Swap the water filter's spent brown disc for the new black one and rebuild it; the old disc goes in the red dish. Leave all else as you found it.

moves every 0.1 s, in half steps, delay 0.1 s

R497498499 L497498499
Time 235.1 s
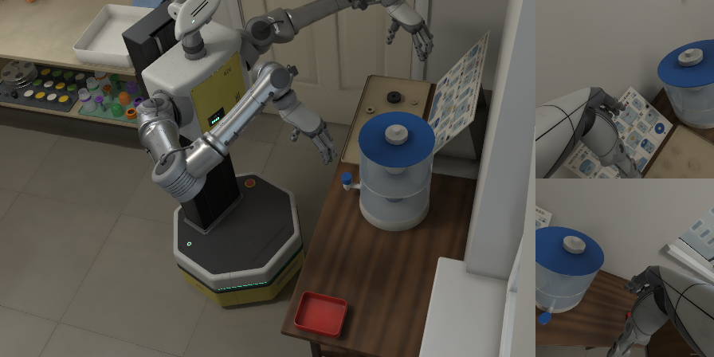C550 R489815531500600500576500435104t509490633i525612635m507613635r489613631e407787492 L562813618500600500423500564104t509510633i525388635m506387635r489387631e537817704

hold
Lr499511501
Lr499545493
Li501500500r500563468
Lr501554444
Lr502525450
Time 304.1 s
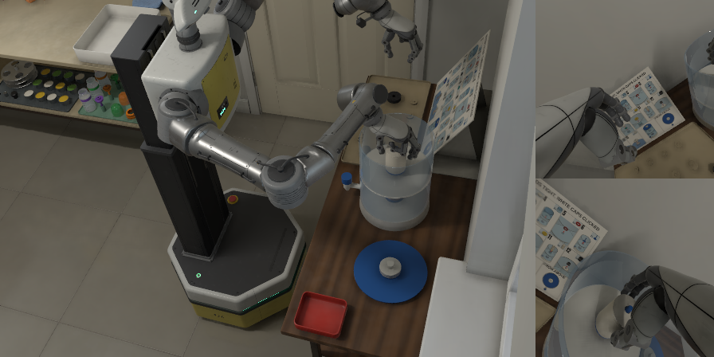C550 R547848549502600499595498468065t512510634i526591636m507591636r489543571e470795486 L559824624500600500405500532044t514480634i526419635m507420635r489456571e500748712

hold
hold
R497496497 L495498497
L494498496
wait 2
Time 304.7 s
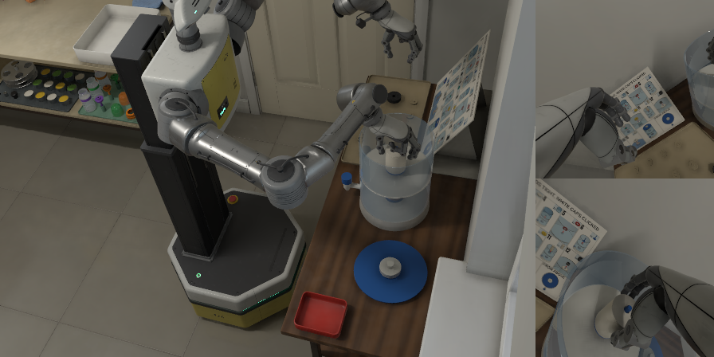C550 R547848548502600499595498468065t512510634i526591636m507591636r489543571e470795486 L559824623500600500405500532044t514480634i526419635m507420635r489456571e500748711

hold
Rt500502500i500498500m500498500
R498500501t501505500i500495500m500495500
Rm500495500
R498498501t501504500i500495500m500495500
Rt500499500i500495500m500494500
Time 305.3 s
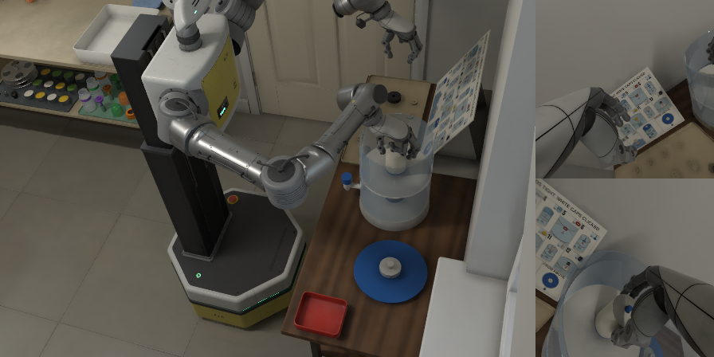C550 R547848549502600499595498468056t513514634i526587636m507587636r489543571e470795486 L559824623500600500405500532044t514480634i526419635m507420635r489456571e500748711

Ri500495500
Ri500494500m500500499
Rt500505500i500499500m500498499
Rt501512499i499497499m500495498r500500498
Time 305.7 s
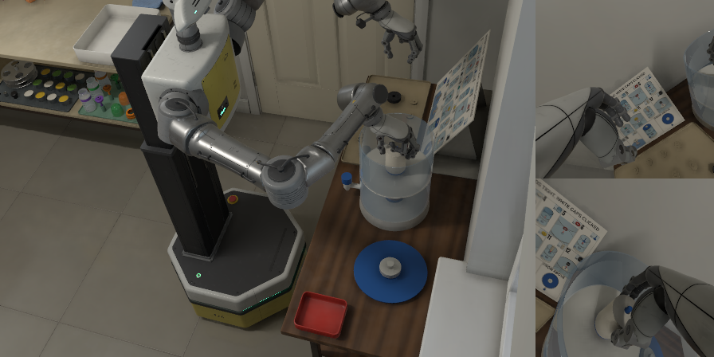C550 R547848549502600499595498468055t512512634i526583636m507584635r489543571e470795486 L559824623500600500405500532044t514480634i526419635m507420635r489456571e500748711

Rt501519498i499494499m500491499r500500497
R497496499t501519497i499491498m500491498r500500497
R497478499t501518498i499490499m500490498r500500497
R497454499t501518498m499489498r500500497
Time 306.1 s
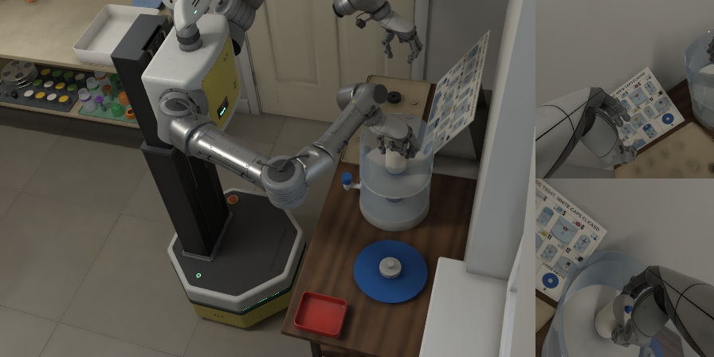C550 R547848549502600499595498468052t513515634i526583635m507584635r489544568e470795486 L559824623500600500405500532044t514480634i526419635m507420635r489456571e500748711

R496426501t501518498r500500497
R496408499t501519498r500501497
R495394497t501519497m500491497r500501497
R491390492t501519497r500501497
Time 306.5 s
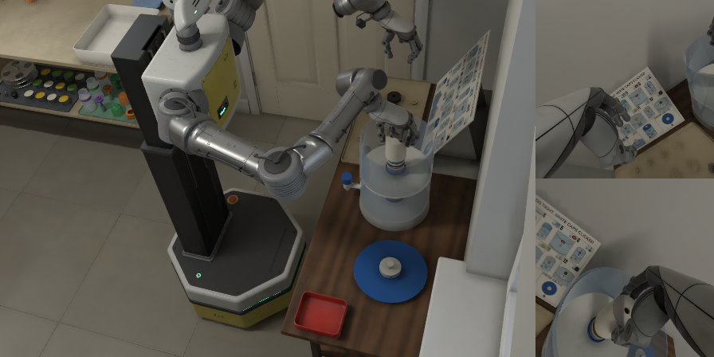C550 R547832549502600499595497468052t513514634i525582636m506583636r489544564e470788486 L559824623500600500405500532044t514480634i526419635m507420635r489456571e500748711

R472400480t501519497r500501497
R451418460t501519497m500491498
R428452442t501519497r500501499
R416480431t501519497r500501499
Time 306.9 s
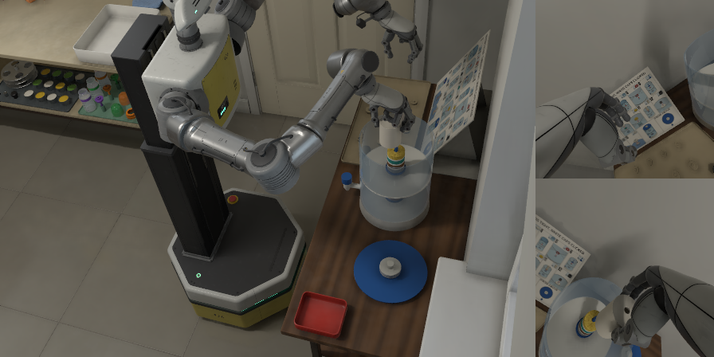C550 R540814543503600499595497468052t513515634i526582636m507583635r489545561e465777483 L559824623500600500405500532044t514480634i526419635m507420635r489456571e500748711

R411496424t501519497
R411502424t501519498
R413516428t500519498
R416532433t500519498
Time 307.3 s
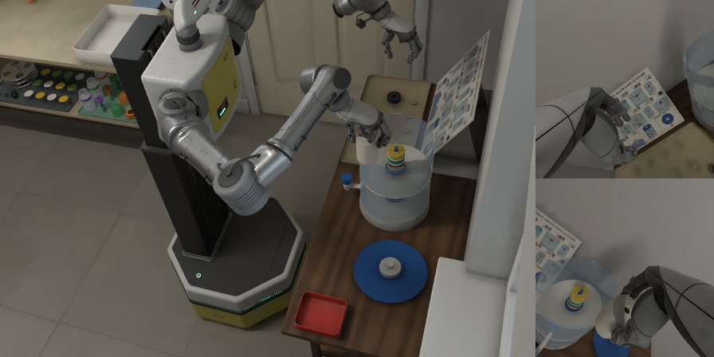C550 R523813528503600499595497468052t513515634i526582636m507583635r489546560e447776470 L559824623500600500405500532044t514480634i526419635m507420635r489456571e500748711

R425556441t500519497
R437576449t500519497 L498498501
R451590460t500519497
R460598469t500519497
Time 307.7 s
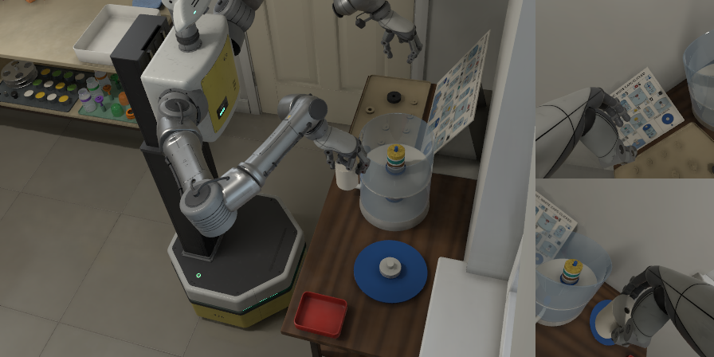C550 R509826517503600499595497468052t513515634i526582636m507583635r489546560e428780460 L559824623500600500405500532044t514480634i526419635m507420635r489456571e500748711

R464602474t500519497
R466602475t500519497
R466602475t500519497
R466602475t500519497
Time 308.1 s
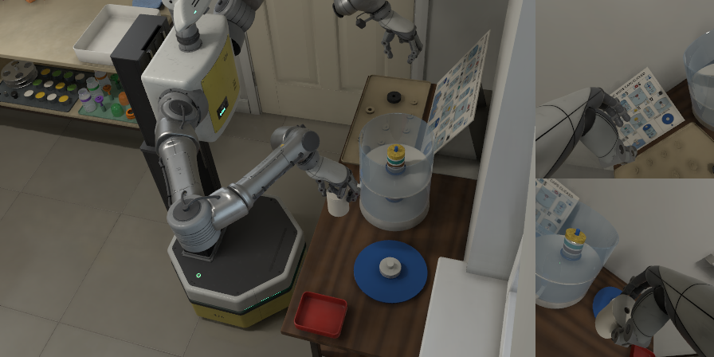C550 R502847511502600499595498468052t513515634i526582636m507583635r489546560e418788456 L559824623500600500405500532044t514480634i526419635m507420635r489456571e500748711

R467604477t500519497
R472604478t500519497
R475606481t500519497
R480604485t500519497
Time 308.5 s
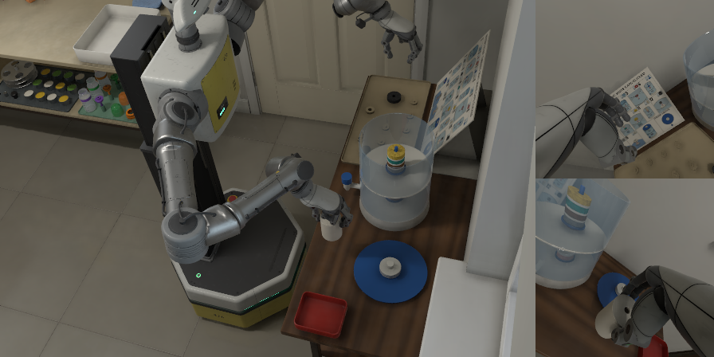C550 R496869506502600499595498468052t513515634i526582636m507583635r489546560e412796454 L559824623500600500405500532044t514480634i526419635m507420635r489456571e500748711

R485598492t500519497
R491584497t500519497
R495562497t500519497
R497540499t499519497
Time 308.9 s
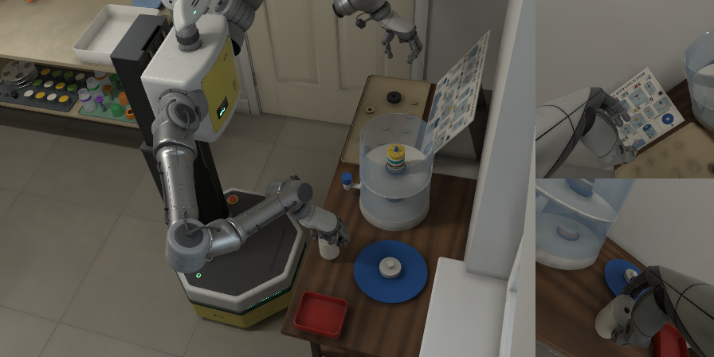C550 R494888504502600500595498468052t513515634i526582636m507583635r489546560e410807454 L559824623500600500405500532044t514480634i526419635m507420635r489456571e500748711

R498518501t499519497
Rt499519497
R499498503t499519497
Rt499519497
Rt499519497
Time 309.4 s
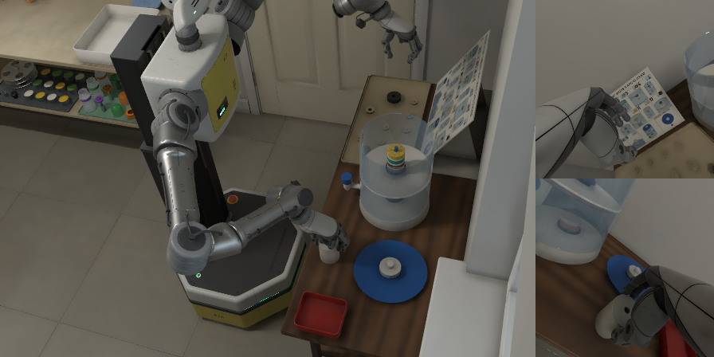C550 R493892504502600499595498468052t513515634i526582636m507583635r489546560e410811454 L559824623500600500405500532044t514480634i526419635m507420635r489456571e500748711

Rt499519497
Rt499519497
R501500504t499519497
Rt499519497
Rt499519497
Rt499519497
Rt499519497
Rt499509499i500496499m500495499 L496498487t499504500i499496500m500495500
